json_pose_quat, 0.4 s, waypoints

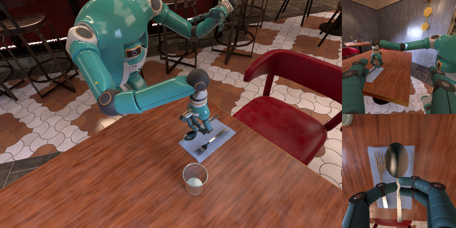R 625 -215 56, 7 -2 -100, -96 26 -7, 2, tips 0 -11 129, 12 7 130, -12 8 131. L 447 173 291, -7 -99 -7, -100 7 -1, 126, tips 0 75 145, 12 -74 147, -12 -74 147. Camera 820 -637 659, -41 54 -74, 83 55 -7
{"right": {"position": [0.625, -0.215, 0.056], "rotation": [0.020, -0.606, 0.794, -0.029], "gripper": 0.002, "thumb": [0.000, -0.011, 0.129], "index": [0.012, 0.007, 0.130], "middle": [-0.012, 0.008, 0.131]}, "left": {"position": [0.447, 0.173, 0.291], "rotation": [0.497, 0.496, -0.538, 0.467], "gripper": 0.126, "thumb": [0.000, 0.075, 0.145], "index": [0.012, -0.074, 0.147], "middle": [-0.012, -0.074, 0.147]}}

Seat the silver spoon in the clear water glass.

{"right": {"position": [0.652, -0.282, 0.137], "rotation": [-0.111, -0.652, 0.728, -0.181], "gripper": 0.000, "thumb": [0.000, -0.008, 0.127], "index": [0.012, 0.006, 0.129], "middle": [-0.012, 0.005, 0.129]}}
